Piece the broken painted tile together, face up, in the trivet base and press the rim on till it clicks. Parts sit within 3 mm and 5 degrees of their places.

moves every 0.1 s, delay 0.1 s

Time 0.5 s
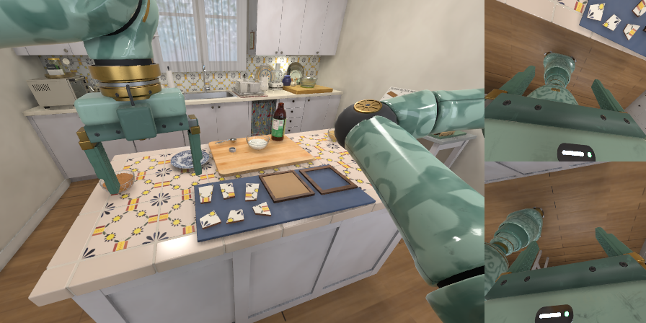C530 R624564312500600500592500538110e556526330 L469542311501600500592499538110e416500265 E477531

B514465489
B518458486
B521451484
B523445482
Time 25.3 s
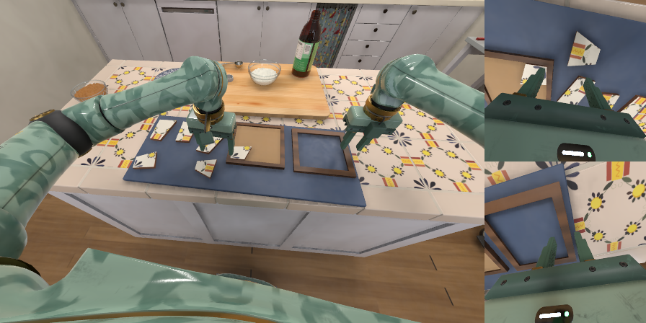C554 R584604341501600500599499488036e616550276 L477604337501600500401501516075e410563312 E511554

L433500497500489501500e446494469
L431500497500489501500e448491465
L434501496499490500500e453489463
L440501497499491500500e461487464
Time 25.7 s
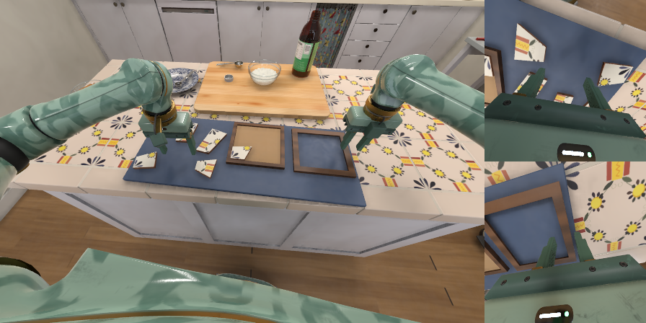C554 R584604341501600500599499488036e616550276 L449604336501600500400501501075e388559297 E511554

L448502498500492501500
L458503498500493501500
L469503498500495501500
L480502499500497501500
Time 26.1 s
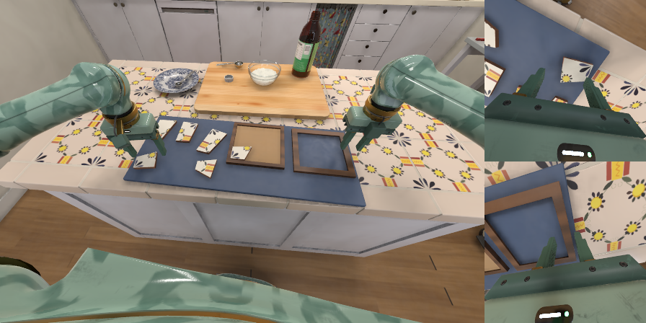C554 R584604341501600500599499488036e616550277 L430606335500600500400500491075e378554286 E511554

L489501499500498500500
hold
L499500500
hold
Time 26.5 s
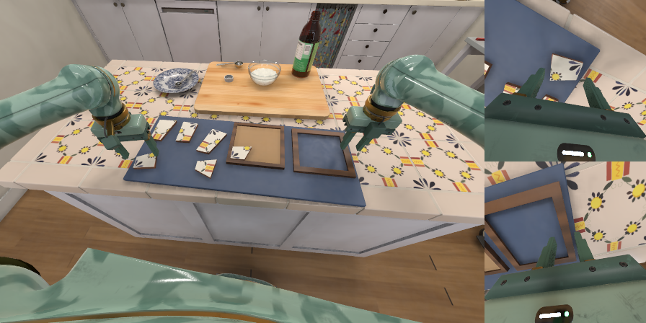C554 R584604341501600500599499488036e616550277 L427606335500600500401500489075e376553284 E511554

hold
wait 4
L501499499
hold
hold
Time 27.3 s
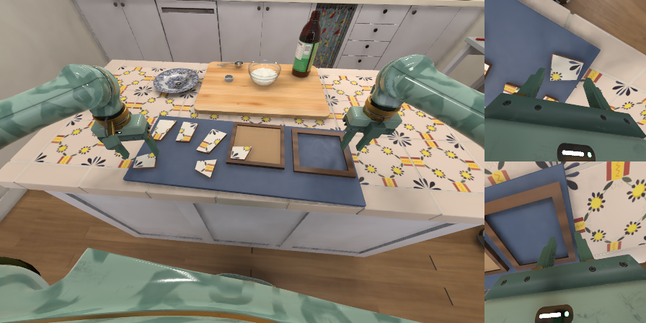C554 R584604341501600500599499488036e616550277 L428606335500600500401500489075e376553284 E511554

hold
L500503500
L500506499
L500510499
L501511499
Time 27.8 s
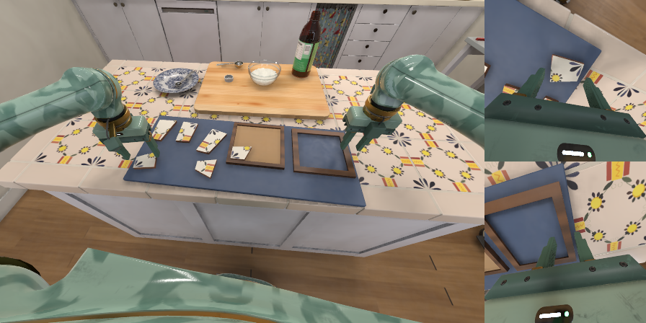C554 R584604341501600500599499488036e616550277 L428609335500600500401500489075e376554284 E511554

L501509500
L500506500
L500504499
L500501499500500500469
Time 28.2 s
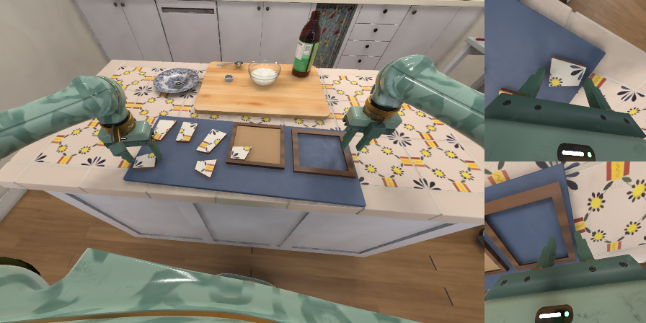C554 R584604341501600500599499488036e616550276 L428612335500600500401500489075e377556284 E511554

hold
hold
L500500500
L500499500
L500494500
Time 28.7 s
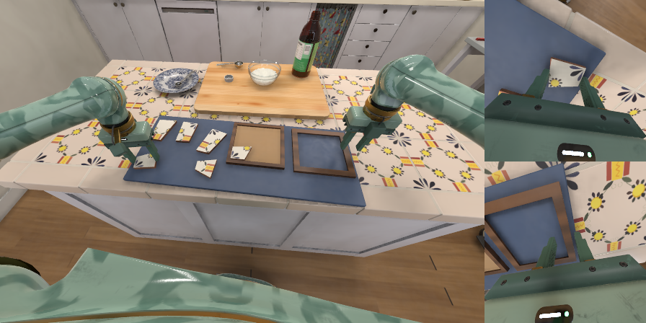C554 R584604341501600500599499488036e616550277 L428612335500600499401500489059e377556284 E511554

L500487500
L500481499500499500500
L502479499
L507485499500497500500
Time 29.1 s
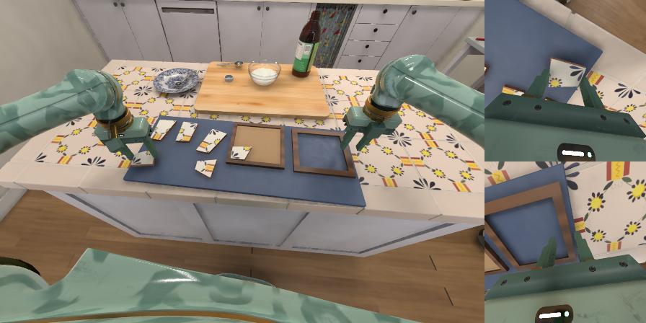C554 R584604341501600500599499488036e616550277 L428606335500600500401500488059e376553285 E511554

L513493500500495500500
L521498501500491500500
L529499501500488500500
L538499501500484500500
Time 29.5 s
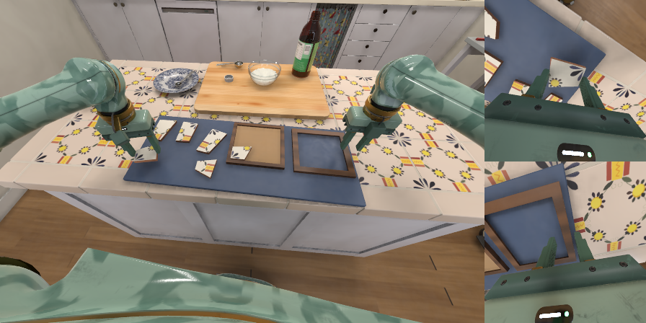C554 R584604341501600500599499488036e616550277 L435603335500600500402500478059e381555290 E511554

L546499501500481500500
L554499502500478500500
L560499502500475500500
L565499502500473500500
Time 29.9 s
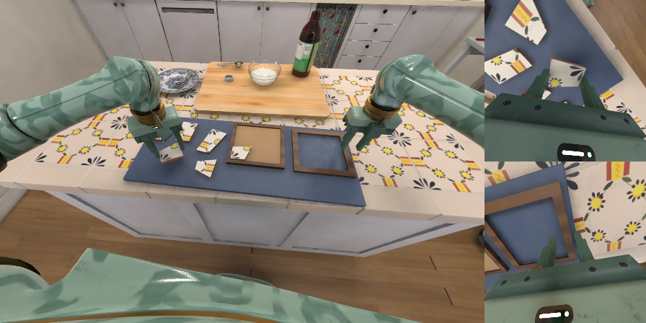C554 R584604341501600500599499488036e616550277 L456603336499600500413499450059e395558304 E511554

L567499502500472499500
L568499502500471499500
L567499503501471499500e558498525
L565499503501472499500e558497519
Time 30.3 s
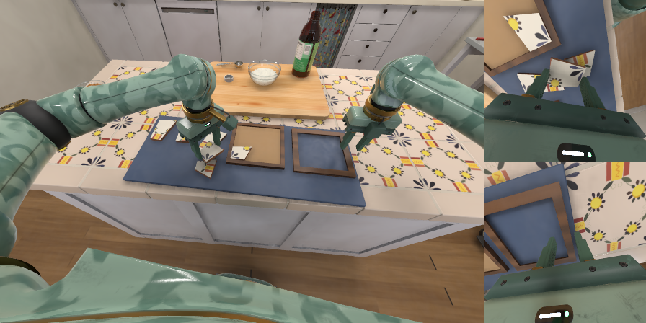C554 R584604341501600500599499488036e616550277 L484603337499600499441499420059e419556318 E511554

L562500502500474499500e556495513
L555500502501477499500e551495508
L548501501501480499500
L539503501501483499500
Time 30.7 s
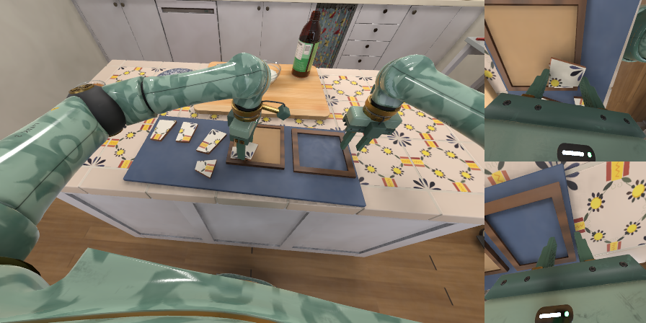C554 R584604341501600500599499488036e616550277 L507603338499600499470499405059e437554322 E511554

L531505502500486499500
L523506501500490499500
L516506501500493499500
L508505500501496499500
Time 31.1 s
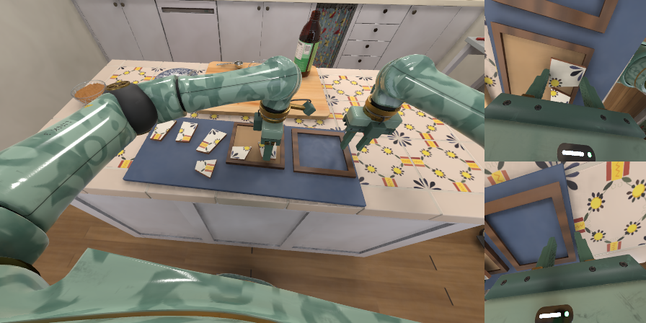C554 R584604341501600500599499488036e616550276 L522606338499600499491499400059e453554321 E511554

L503502500
hold
L500500500
hold
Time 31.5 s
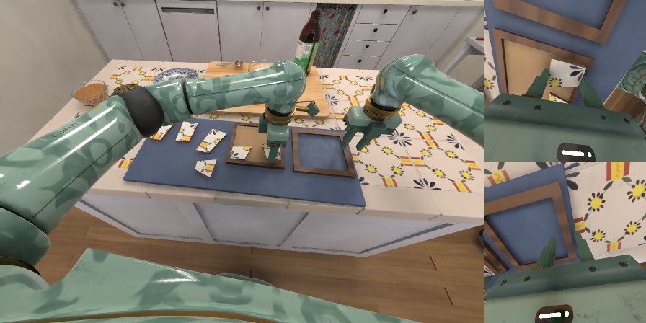C554 R584604341501600500599499488036e616550276 L524607339500600500494500400059e453554321 E511554

hold
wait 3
L500500499
L500500498
L501501498
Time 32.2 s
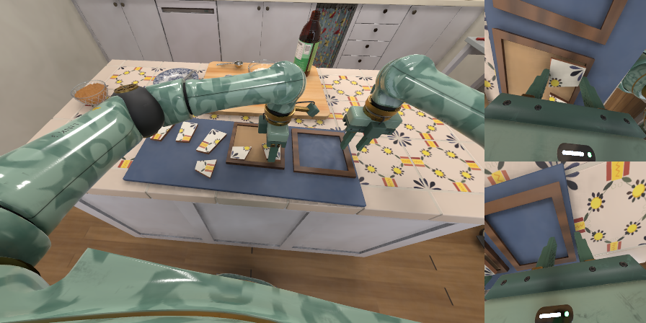C554 R584604341501600500599499488036e616550276 L524607338500600500493500400059e453554321 E511554

L500502499500501499500
L500503499
L500503500
L500503500
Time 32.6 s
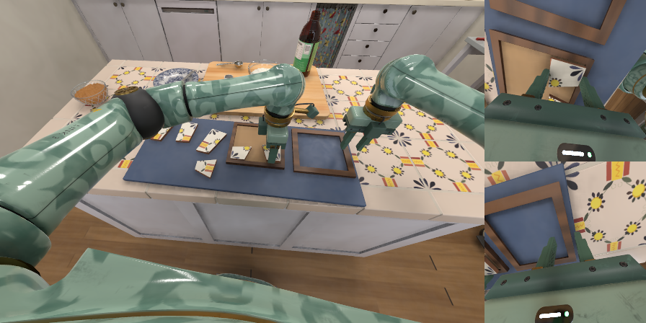C554 R584604341501600500599499488036e616550276 L524608338501600500493500400059e453555321 E511554

L500503499
L500503498
L500503498
hold
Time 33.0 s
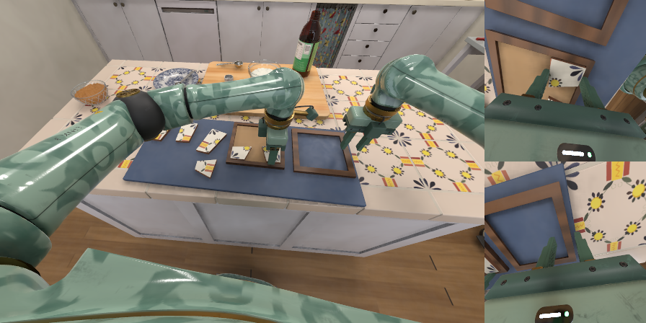C554 R584604341501600500599499488036e616550276 L524610338501600500493500400059e453556320 E511554

hold
hold
L500500499500500500510
L500500499500500500507
hold
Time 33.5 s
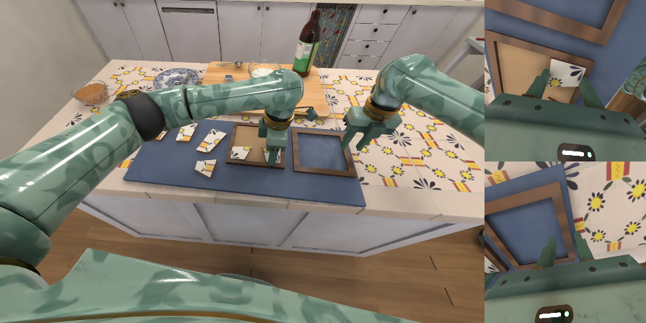C554 R584604341501600500599499488036e616550276 L524610338501600500493500400069e453557320 E511554

L500500500
L500497500
L500493500
L499489500500499500500
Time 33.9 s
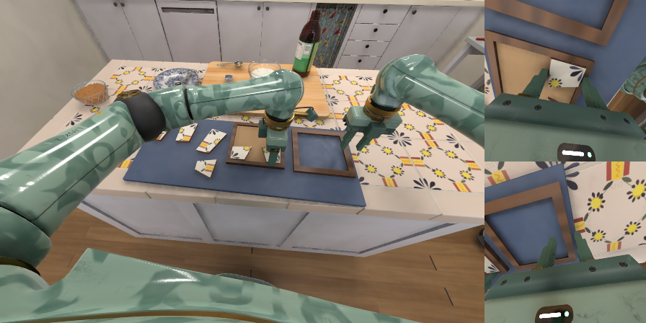C554 R584604341501600500599499488036e616550276 L524609338501600500493500400066e453556320 E511554

L498486500
L493487501500495500497
L483492504500489500500
L471497508499481500500
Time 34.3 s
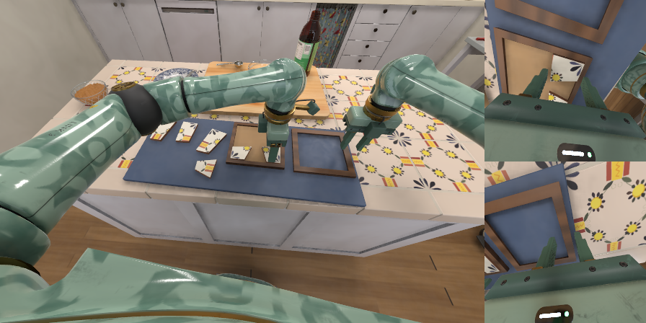C554 R584604341501600500599499488036e616550277 L522604339501600500498500400063e450552322 E511554

L459499512499472500500
L449500515500466501500e455496500
L442500516500461501500
L441501516499460500500
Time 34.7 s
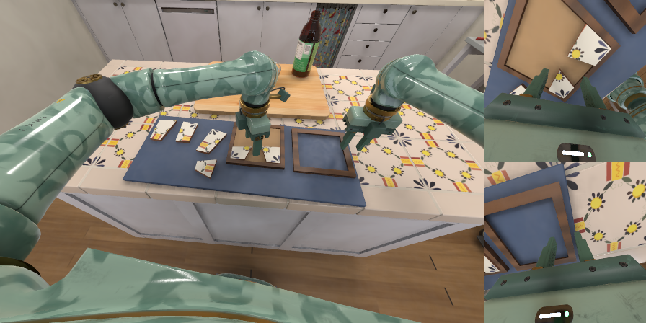C554 R584604341501600500599499488036e616550276 L503604344500600500540500408063e431550322 E511554

L443502516499462500500
L451503513499468500500
L462503510500475501500
L475502507500483501500
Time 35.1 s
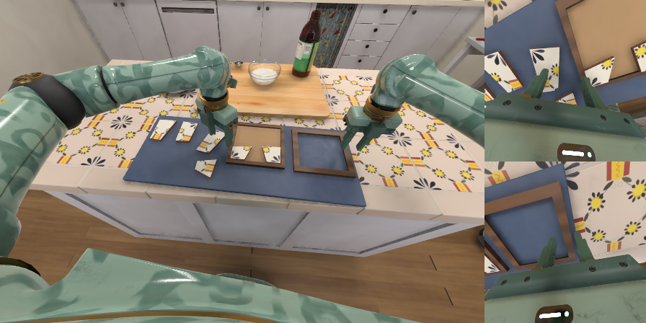C554 R584604341501600500599499488036e616550276 L481605351501600499581499441063e415548318 E511554

L486501504500490500500
L494500502500495500500
L498500500
hold
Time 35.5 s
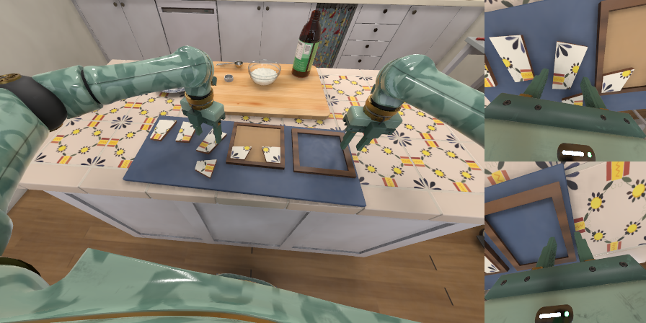C554 R584604341501600500599499488036e616550276 L475606352500600500588500453063e412547317 E511554

hold
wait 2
L500502499
L500506499
L500510499500501500500
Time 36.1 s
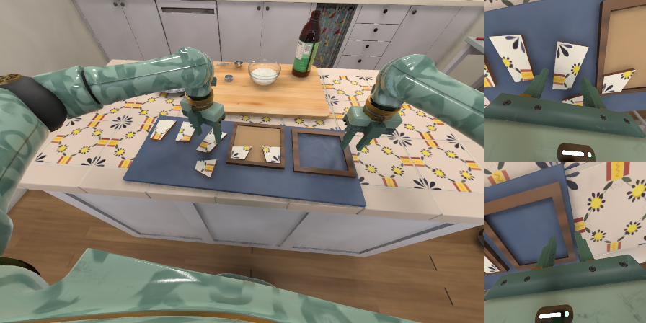C554 R584604341501600500599499488036e616550276 L475607352500600500588500453063e412548317 E511554

L500511499
L500510499
L500507499
hold
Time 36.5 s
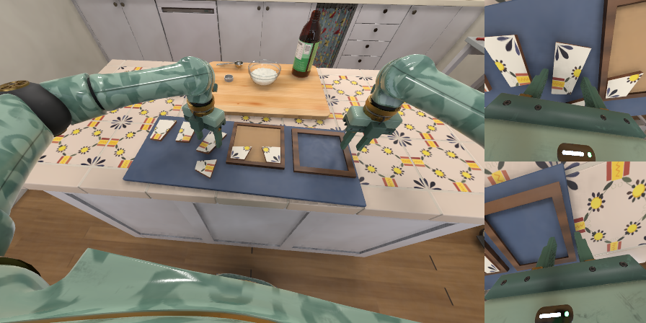C554 R584604341501600500599499488036e616550276 L475612352500600499588500452063e412550317 E511554

L500501500
L500500500500500500470
hold
hold
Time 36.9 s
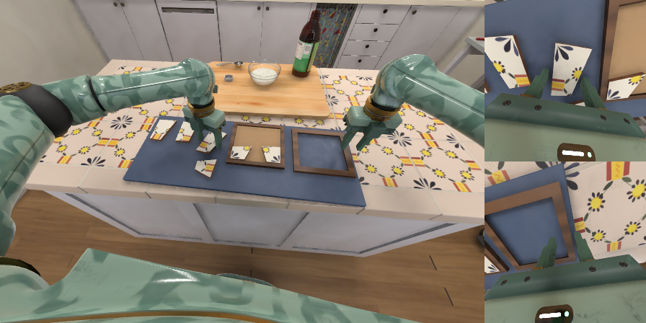C554 R584604341501600500599499488036e616550276 L475612352500600499588500452048e413551317 E511554

hold
hold
L499493499
L500486499
L501480500
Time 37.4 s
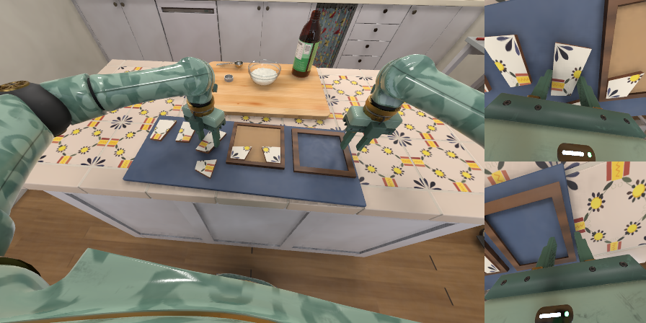C554 R584604341501600500599499488036e616550276 L475610352500600499588500452048e412550316 E511554

L504479500500498500500
L514486502500495500500
L525495504500492500500
L536502506500488500500
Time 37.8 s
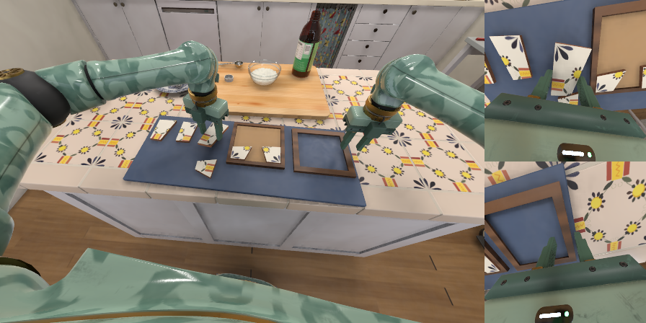C554 R584604341501600500599499488036e616550276 L481604353500600499591500458048e417546319 E511554

L543504508500486500500
L543505508501486500500
L537505506501488499500
L524504503501492499500
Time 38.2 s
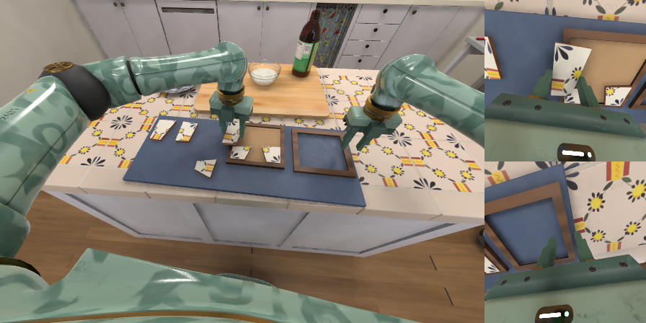C554 R584604341501600500599499488036e616550276 L498606356500600499597500477048e434546323 E511554

L513502502501495499500
hold
hold
hold
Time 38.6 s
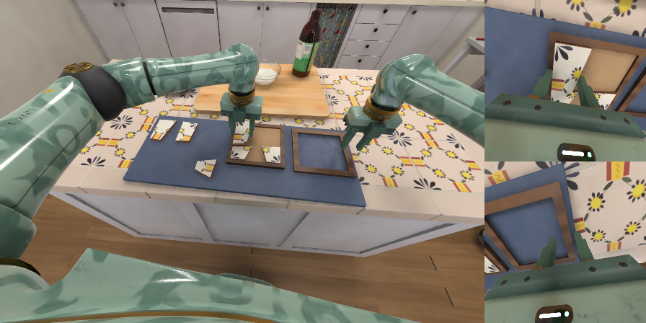C554 R584604341501600500599499488036e616550276 L502607357501600500598499481048e438546323 E511554

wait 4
L500500499
L501501499
L501501499
L500501499
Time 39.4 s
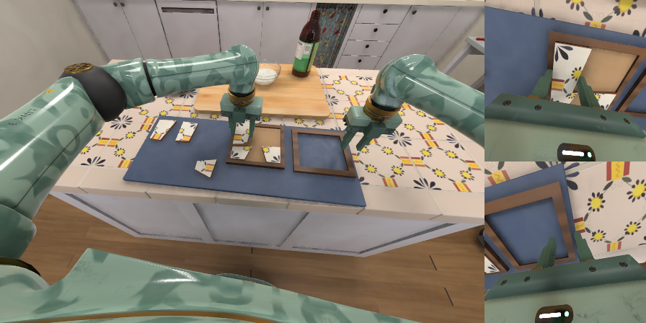C554 R584604341501600500599499488036e616550276 L502607357501600500598499481048e438546323 E511554

L500502499
L499503499
L500504500
L500504500
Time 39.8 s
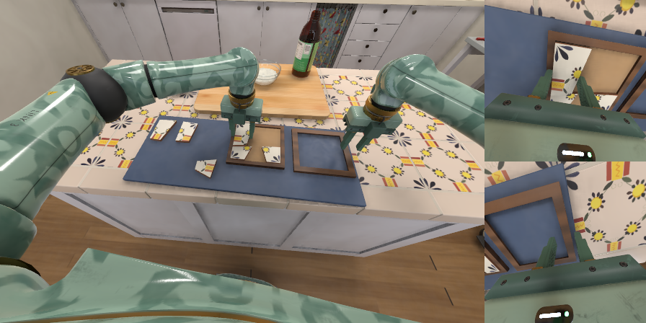C554 R584604341501600500599499488036e616550276 L502609357501600499598499481048e438547323 E511554

L500503499
L499502499
hold
L499500500
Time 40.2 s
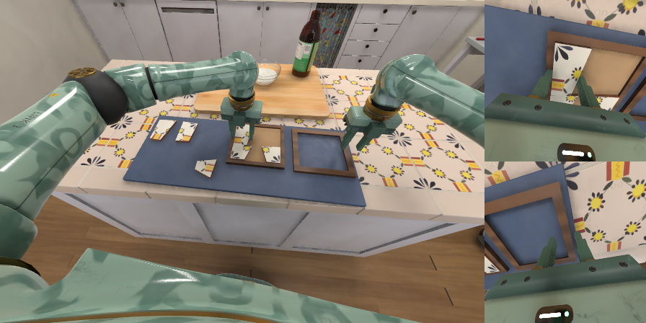C554 R584604341501600500599499488036e616550276 L502610357501600500598499481048e438548323 E511554

hold
hold
L500500499500500500510
L500500499500500500507
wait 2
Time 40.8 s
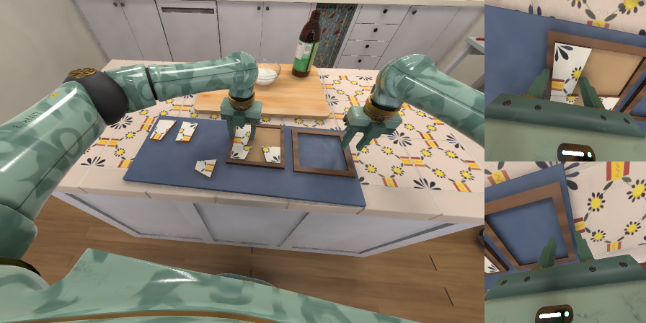C554 R584604341501600500599499488036e616550276 L502610356501600499598499481055e438548323 E511554

L500499500
L500495500
L500490499
L498486499
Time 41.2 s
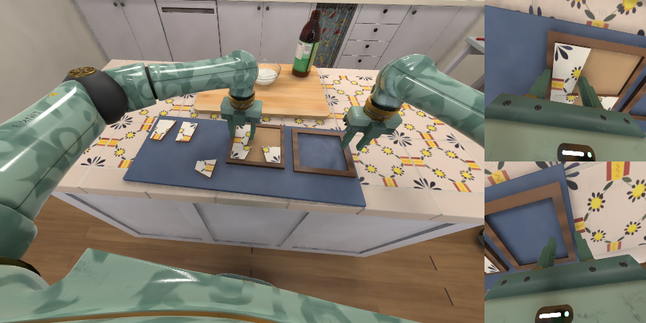C554 R584604341501600500599499488036e616550276 L502609356501600499598499481055e437547323 E511554

L494485500500500500509
L483490502
L470495504
L452499506500499501500
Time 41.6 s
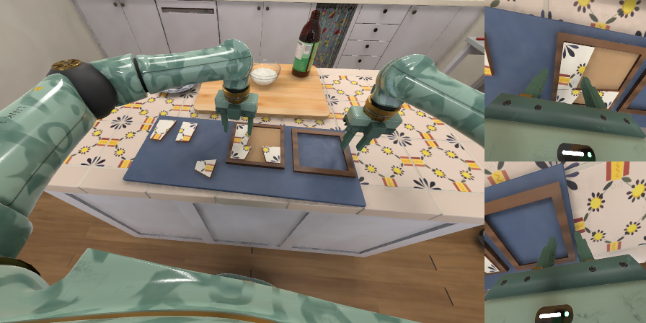C554 R584604341501600500599499488036e616550276 L495604358501600500598499481064e431545323 E511554

L440501507500498501500
L434502508e451505485
L433502508499498500500
L442503507
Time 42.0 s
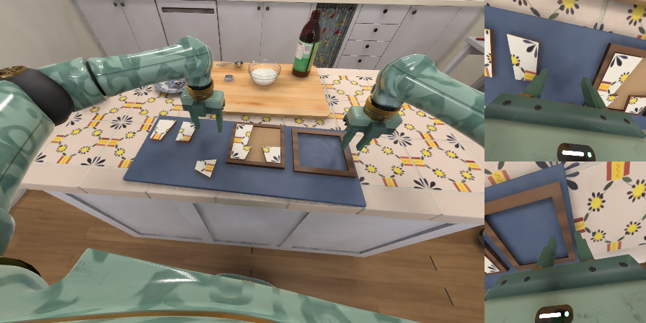C554 R584604341501600500599499488036e616550276 L468605361500600500599500483064e411546317 E511554

L455502505
L472502503
L485501502500499501500
L494500501
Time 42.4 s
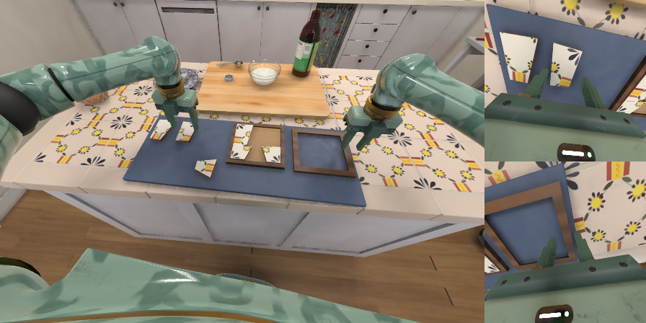C554 R584604341501600500599499488036e616550276 L454606363500600499599500484064e403546312 E511554

hold
hold
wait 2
L500503499
L500506499
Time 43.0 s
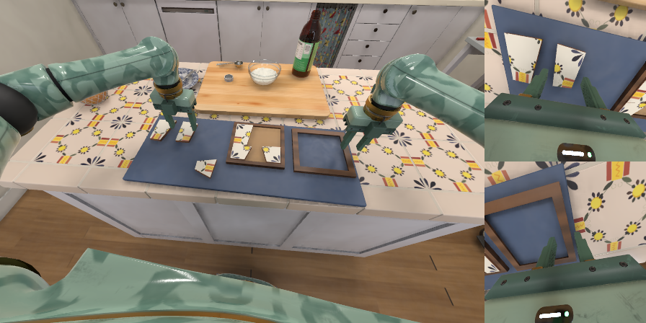C554 R584604341501600500599499488036e616550276 L453606363500600499599500485064e402546312 E511554

L500509500
L500511500
L500510499
L500506500
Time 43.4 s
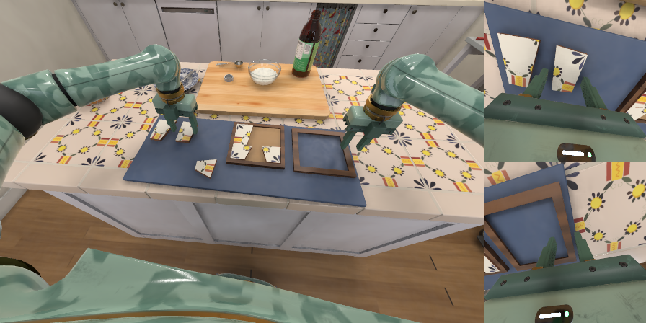C554 R584604341501600500599499488036e616550276 L453610363500600499599500485064e403548312 E511554

L500503500
L500501499501500500470
L500500499
L499500499500500500500
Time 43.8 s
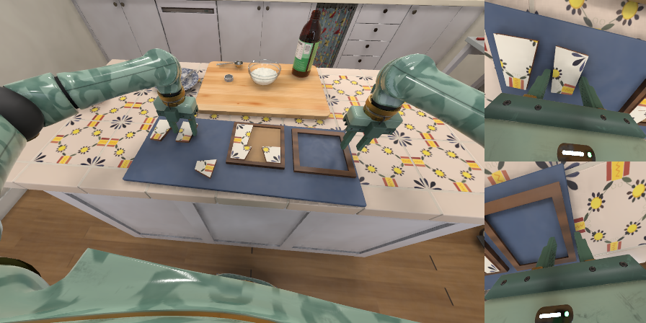C554 R584604341501600500599499488036e616550276 L454612363500600500599500485049e403549312 E511554

hold
L500499500
L500494500
L500487499
L501480499
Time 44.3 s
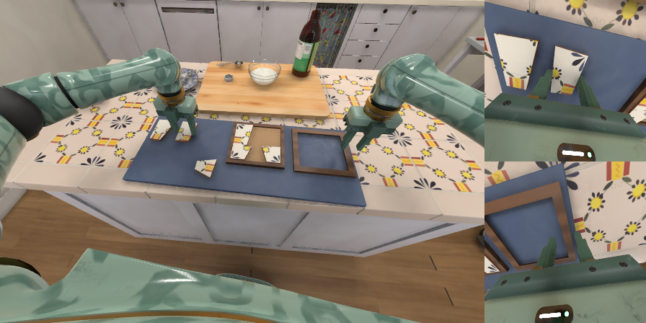C554 R584604341501600500599499488036e616550276 L454611363500600499599500485048e403548312 E511554

L503478499
L510485498
L519493498500499500500
L531498497
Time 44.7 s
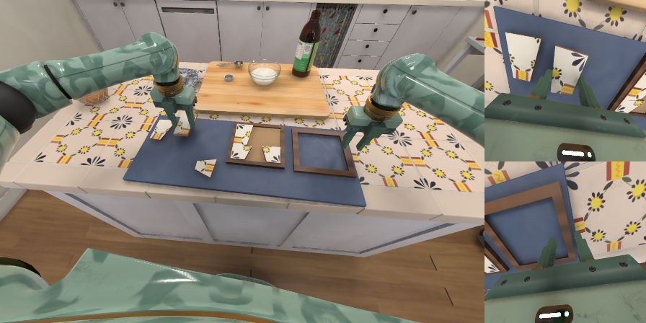C554 R584604341501600500599499488036e616550276 L457603363500600500599500485048e405545314 E511554

L541499495500499500500
L553499494500498500500
L561499493
L567499493501498499500
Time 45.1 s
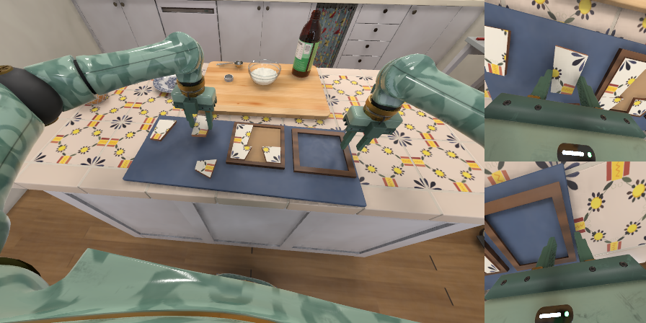C554 R584604341501600500599499488036e616550276 L476603361499600499599501488048e420544320 E511554

L569499493501498499500
L568499493501498499500
L565501493501498499500
L557503494501498499500
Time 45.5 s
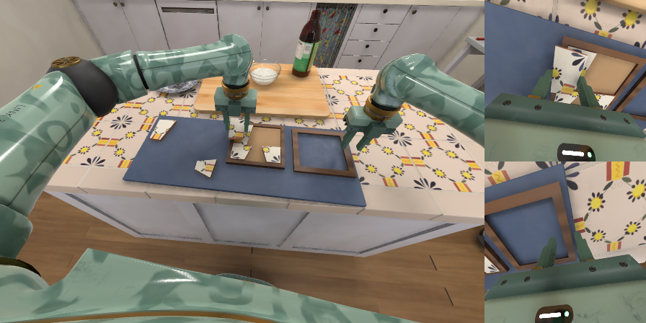C554 R584604341501600500599499488036e616550276 L505603358500600499600500490048e444544323 E511554

L548505495
L536506496500499499500
L525505497
L515504498
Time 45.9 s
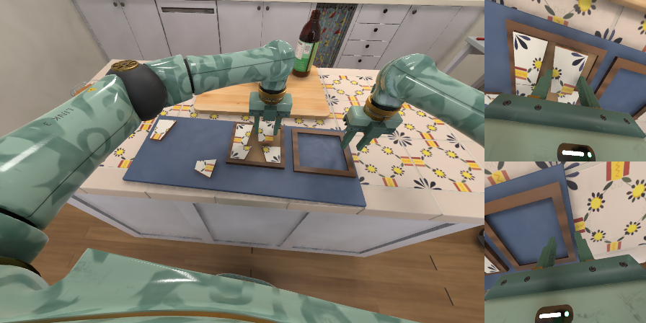C554 R584604341501600500599499488036e616550276 L522605356500600499600500492048e458545321 E511554

L507502499501500500500
hold
hold
hold
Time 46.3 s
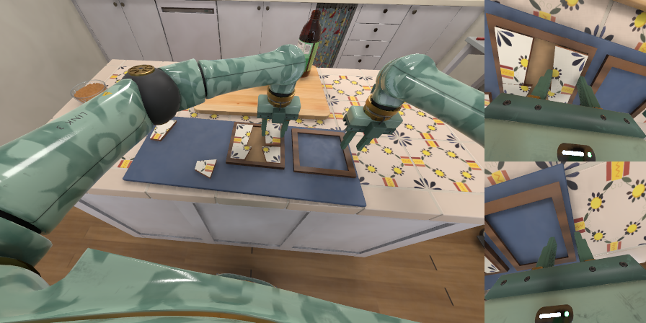C554 R584604341501600500599499488036e616550276 L526607355500600500600500492048e463546320 E511554

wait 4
L500500499500499500500
hold
L500501499
L500501499
L500502499
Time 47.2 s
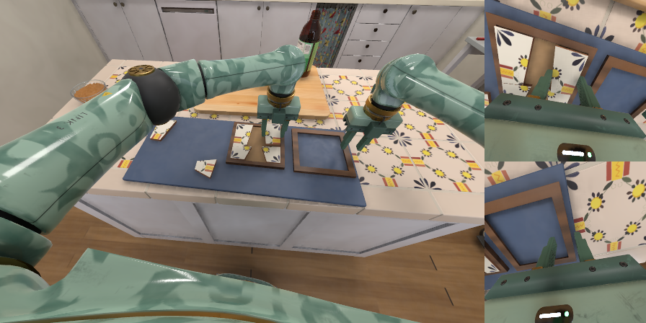C554 R584604341501600500599499488036e616550276 L526607355500600499600500493048e463546320 E511554

L500503499
L500504499
L500503499
L501503499
